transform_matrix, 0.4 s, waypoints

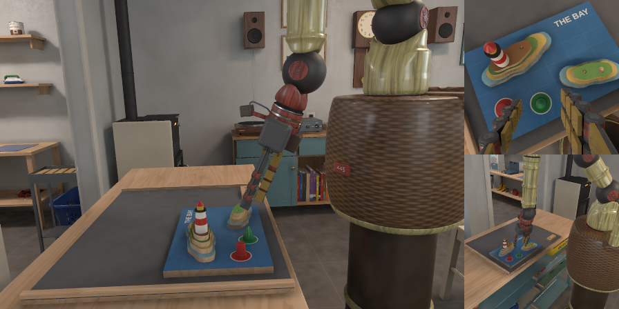R 495 61 129, 28 -27 -92, -69 -73 0, 53. Base. Camera 789 678 368, -37 -91 -21, -92 38 -3
matrix: 0.670 -0.687 0.281 0.495 -0.633 -0.727 -0.265 0.061 0.386 0.000 -0.922 0.129; gripper: 0.053
base: 0.000 0.000 0.000

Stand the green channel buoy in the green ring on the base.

matrix: 0.566 -0.688 0.454 0.489 -0.533 -0.726 -0.435 0.066 0.629 0.004 -0.778 0.172
